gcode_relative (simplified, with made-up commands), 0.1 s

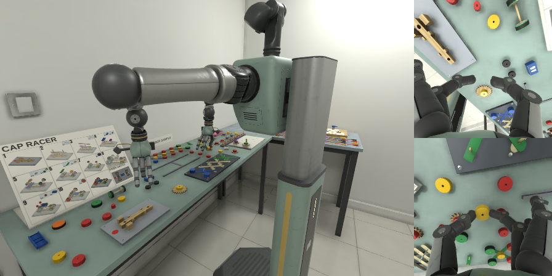R 541 -127 52, 0 4 -100, -12 99 4, 22, tips 0 -21 143, 23 88 140, 0 18 145, -23 88 140. L 345 439 112, 0 -1 -100, 90 -43 0, 24, tips 0 22 129, 23 -102 129, 0 -20 131, -23 -102 129. Base. Camera -343 751 460, 69 -67 -27, -70 -71 -1

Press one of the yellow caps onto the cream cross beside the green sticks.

T1 G91 G1 X-19.9 Y8.9 Z5.5 A0.1 B-0.1 C10.7 S6.9
T1 M100 (index) 0.0 -2.1 1.0
T1 M100 (ring) 0.0 -2.1 1.0
T2 G91 G1 X0.0 Y0.0 Z0.0 A0.0 B0.0 C0.0 S24.6
